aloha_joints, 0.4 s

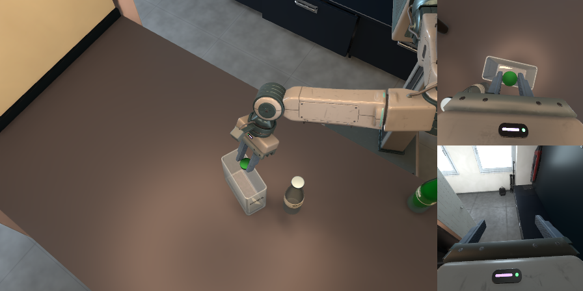R joints 49 110 121 79 -81 -134, 402 -552 1558, 81 -41 -41, -43 -90 5, 110. L joints -8 114 91 -91 69 56, 521 706 1263, 23 38 -90, 76 -65 -8, 33. Torso joints 835. Camera 419 1123 2237, 17 -42 -89, -97 -21 -8
[-0.144, 1.989, 1.592, -1.581, 1.204, 0.978, 0.30, 0.853, 1.922, 2.111, 1.383, -1.420, -2.337, 1.00, 0.835]

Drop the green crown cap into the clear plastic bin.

[-0.168, 1.993, 1.560, -1.579, 1.171, 0.931, 0.00, 0.853, 1.922, 2.111, 1.383, -1.421, -2.336, 1.00, 0.835]
